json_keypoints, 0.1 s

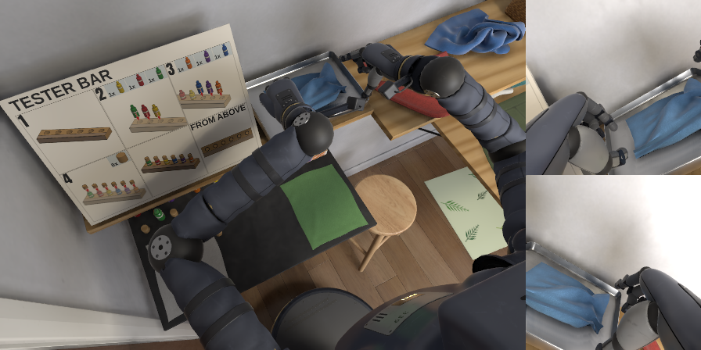R 585 -233 461, 34 15 -93, 94 -3 34, 68, tips 15 -10 124, 17 102 125, 6 43 78, -10 40 66, -21 39 60. L 592 -48 462, 33 -17 -93, -94 3 -34, 15, tips 15 -26 125, 15 -68 125, 6 -43 74, -10 -40 66, -22 -39 59. Base. Camera 200 219 1085, 38 -20 -90, -47 -88 0
{"right": {"points": [543.8, -250.3, 572.5, 544.1, -231.2, 446.2, 626.2, -234.1, 476.3], "thumb": [14.9, -9.8, 123.7], "index": [16.8, 102.5, 124.9], "middle": [5.8, 43.1, 77.6], "ring": [-9.8, 39.9, 66.3], "little": [-21.1, 38.6, 59.8]}, "left": {"points": [552.1, -28.1, 572.9, 575.5, -47.6, 455.5, 608.3, -48.8, 467.5], "thumb": [15.1, -25.7, 124.7], "index": [15.2, -67.8, 125.4], "middle": [6.4, -43.4, 73.9], "ring": [-10.1, -40.1, 65.8], "little": [-21.5, -39.1, 59.2]}, "base": [0.0, 0.0, 0.000]}

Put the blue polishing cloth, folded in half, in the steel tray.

{"right": {"points": [543.8, -250.3, 572.4, 542.9, -231.2, 445.7, 627.5, -234.1, 476.7], "thumb": [14.9, -12.6, 122.8], "index": [15.5, 105.9, 123.4], "middle": [6.2, 43.0, 74.4], "ring": [-9.9, 39.9, 66.2], "little": [-20.8, 38.6, 59.9]}, "left": {"points": [552.1, -28.2, 572.9, 575.6, -47.7, 455.5, 608.2, -48.9, 467.4], "thumb": [14.5, -25.3, 124.9], "index": [15.0, -68.3, 125.3], "middle": [6.2, -43.7, 73.7], "ring": [-10.1, -40.0, 65.9], "little": [-20.7, -39.3, 58.8]}}
